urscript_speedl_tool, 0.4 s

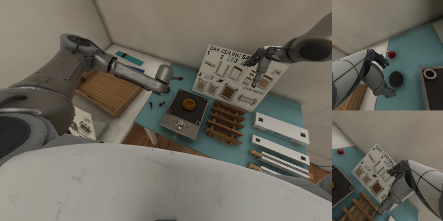R 358 349 364, 0 100 0, 17 0 98, 104, tips 9 -10 133, 25 112 135, 7 113 135, -11 113 131. L -2 601 518, 0 100 0, 9 0 -100, 75, tips 11 -5 134, 25 -97 135, 7 -97 135, -11 -44 71. Base. Head 10 62. Camera 665, 0 88 47, 100 0 0

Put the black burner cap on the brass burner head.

speedl(in_tool([0.000, 0.000, 0.000, 0.00, 0.00, 0.00]), a=5) # right
rq_move(0) # right
set_thumb([0.000, 0.000, 0.000]) # right
set_index([0.000, 0.000, 0.000]) # right
set_middle([0.000, 0.000, 0.000]) # right
set_ring([0.000, 0.000, 0.000]) # right
speedl(in_tool([0.004, -0.007, 0.091, 0.00, 0.00, 0.00]), a=5) # left
rq_move(69) # left
set_thumb([0.000, 0.000, 0.000]) # left
set_index([0.000, 0.000, 0.000]) # left
set_middle([0.000, 0.000, 0.000]) # left
set_ring([0.000, 0.000, 0.000]) # left
set_base([0.000, 0.000, 0.000])
set_head([0.00, 0.00])
